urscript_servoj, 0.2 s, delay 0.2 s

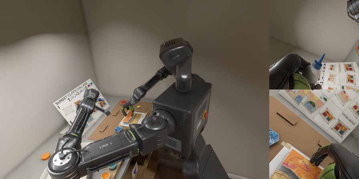R joints 95 44 -119 111 44 -47 74, 501 -147 37, 0 0 -100, 96 28 0, 38, tips 15 20 124, 24 72 125, 6 75 125, -10 42 56, -22 42 50. L joints 92 66 -84 122 60 -21 3, 519 133 304, 71 -24 -66, -23 81 -54, 5, tips 15 -33 124, 20 -55 125, 4 -52 124, -13 -52 121, -28 -61 108. Torso joints 452. Base. Camera -222 634 769, 57 -69 -44, -80 -60 -9
servoj([1.6580, 0.7704, -2.0731, 1.9310, 0.7710, -0.8154, 1.2930]) # right
rq_move(153) # right
set_thumb([0.015, 0.020, 0.124]) # right
set_index([0.024, 0.072, 0.125]) # right
set_middle([0.006, 0.075, 0.125]) # right
set_ring([-0.010, 0.042, 0.056]) # right
set_little([-0.022, 0.042, 0.050]) # right
servoj([1.6074, 1.1602, -1.4721, 2.1353, 1.0409, -0.3744, 0.0581]) # left
rq_move(241) # left
set_thumb([0.015, -0.033, 0.124]) # left
set_index([0.020, -0.055, 0.125]) # left
set_middle([0.004, -0.052, 0.124]) # left
set_ring([-0.013, -0.052, 0.121]) # left
set_little([-0.028, -0.061, 0.108]) # left
set_torso([0.452])
set_base([0.000, 0.000, 0.0000])

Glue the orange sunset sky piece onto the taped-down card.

servoj([1.6531, 0.7720, -2.0721, 1.9380, 0.7660, -0.8199, 1.2964]) # right
rq_move(191) # right
set_thumb([0.015, 0.026, 0.123]) # right
set_index([0.024, 0.072, 0.124]) # right
set_middle([0.006, 0.070, 0.124]) # right
set_little([-0.021, 0.042, 0.051]) # right
servoj([1.6070, 1.1603, -1.4716, 2.1358, 1.0406, -0.3748, 0.0591]) # left
rq_move(255) # left
set_thumb([0.015, -0.041, 0.122]) # left
set_index([0.021, -0.051, 0.123]) # left
set_ring([-0.012, -0.051, 0.120]) # left
set_little([-0.027, -0.060, 0.108]) # left
